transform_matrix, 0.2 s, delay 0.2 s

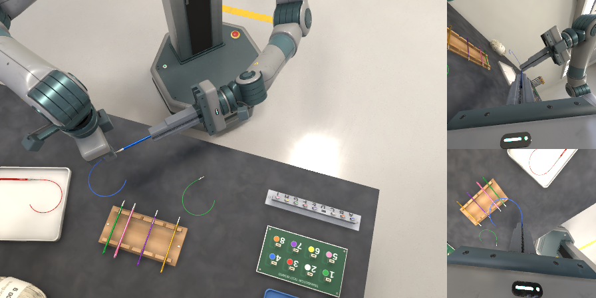R 582 -522 1017, 0 0 -100, -100 0 0, 2. L 582 -408 1007, 0 -100 0, -42 0 91, 5. Camera 947 -422 1775, -31 17 -94, 48 88 0
right matrix: 0.000 -1.000 0.000 0.582 -1.000 0.000 -0.003 -0.522 0.003 0.000 -1.000 1.017; gripper: 0.002
left matrix: 0.908 -0.419 -0.005 0.582 -0.003 0.004 -1.000 -0.408 0.419 0.908 0.003 1.007; gripper: 0.005

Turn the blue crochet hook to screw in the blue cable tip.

right matrix: 0.001 -1.000 -0.001 0.582 -1.000 -0.001 -0.002 -0.522 0.002 0.001 -1.000 1.017; gripper: 0.001
left matrix: 0.991 -0.130 -0.002 0.582 -0.001 0.004 -1.000 -0.408 0.130 0.991 0.004 1.008; gripper: 0.020
